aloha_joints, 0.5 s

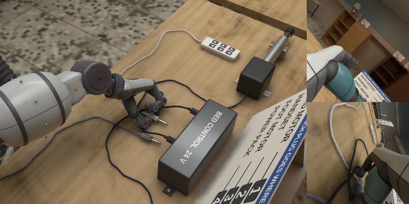R joints 125 31 -93 111 57 -43 -11, 752 121 5, 61 4 -79, -5 100 1, 10, tips 24 37 133, 26 79 135, 9 54 93. L joints 78 70 9 143 57 -84 127, 587 317 420, 76 -61 -22, -63 -77 -2, 119, tips 21 13 152, 30 -130 154, 6 -130 154. Torso joints 275. Camera 1165 -461 871, -39 54 -74, 79 62 3
[1.356, 1.228, 0.160, 2.502, 0.987, -1.458, 2.225, 1.00, 0.021, 0.013, 0.152, 0.030, -0.130, 0.154, 0.006, -0.130, 0.154, 2.180, 0.547, -1.627, 1.943, 0.987, -0.747, -0.194, 0.08, 0.024, 0.037, 0.133, 0.026, 0.079, 0.135, 0.009, 0.054, 0.093, 0.275]

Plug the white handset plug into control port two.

[1.359, 1.228, 0.156, 2.501, 0.986, -1.457, 2.225, 1.00, 0.021, 0.013, 0.152, 0.030, -0.130, 0.154, 0.006, -0.130, 0.154, 2.178, 0.547, -1.629, 1.943, 0.985, -0.747, -0.194, 0.02, 0.024, 0.041, 0.133, 0.027, 0.074, 0.135, 0.009, 0.054, 0.093, 0.275]
